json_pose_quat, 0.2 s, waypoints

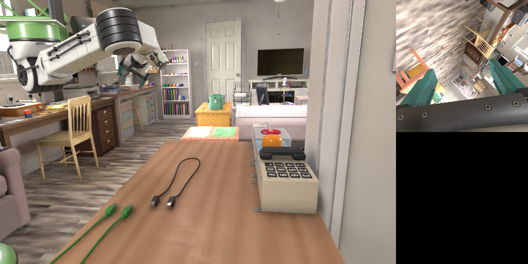R 614 244 1123, -26 79 -55, -81 13 58, 94. Base. Camera 583 -979 1171, 25 94 -24, 96 -27 -3
{"arm": {"position": [0.614, 0.244, 1.123], "rotation": [0.115, -0.471, 0.744, 0.460], "gripper": 0.094}, "base": [0.000, 0.000, 0.000]}

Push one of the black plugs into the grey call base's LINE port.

{"arm": {"position": [0.729, 0.181, 1.142], "rotation": [0.209, -0.107, 0.814, 0.531]}}
